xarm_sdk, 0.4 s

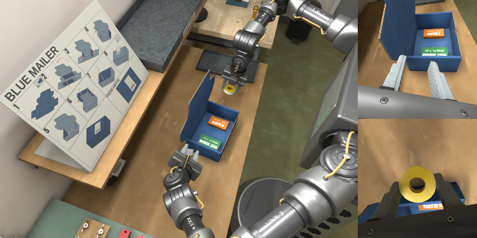R 492 -174 131, 12 -3 -99, -99 -9 -12, 55. L 482 238 177, 21 -87 -44, -94 -6 -33, 37. Base. Camera 269 705 1073, 29 -52 -80, -87 -50 0
right.set_servo_cartesian([492.2, -173.6, 131.2, -173.1, -2.6, -85.0])
right.set_gripper_position(423)
left.set_servo_cartesian([482.3, 238.4, 177.1, -143.3, -56.5, -118.0])
left.set_gripper_position(286)
base.move(0.0, 0.0, 0.0)

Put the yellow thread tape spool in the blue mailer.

right.set_servo_cartesian([473.7, -75.0, 126.9, -176.2, -5.2, -86.2])
right.set_gripper_position(404)
left.set_servo_cartesian([508.6, 246.1, 185.1, -152.4, -73.5, -105.3])
left.set_gripper_position(263)
